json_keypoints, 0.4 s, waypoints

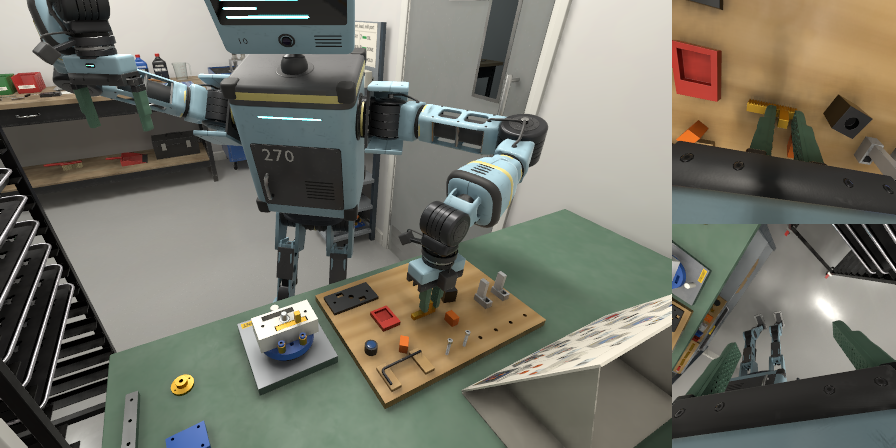R 410 -257 410, 0 0 -100, 0 -100 0, 110. L 416 389 45, 0 0 -100, -61 79 0, 20. Base. Camera 1008 296 603, -83 -16 -53, -19 98 0
{"right": {"points": [409.3, -257.4, 529.7, 409.6, -192.3, 409.8, 409.7, -322.3, 409.7]}, "left": {"points": [416.5, 388.4, 165.5, 403.9, 404.4, 45.6, 428.3, 372.7, 45.4]}, "base": [0.0, 0.0, 0.000]}

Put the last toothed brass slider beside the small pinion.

{"right": {"points": [409.4, -257.4, 529.8, 409.7, -192.2, 409.9, 409.7, -322.2, 409.8]}, "left": {"points": [416.5, 388.4, 166.5, 410.0, 396.5, 46.5, 422.3, 380.6, 46.4]}}
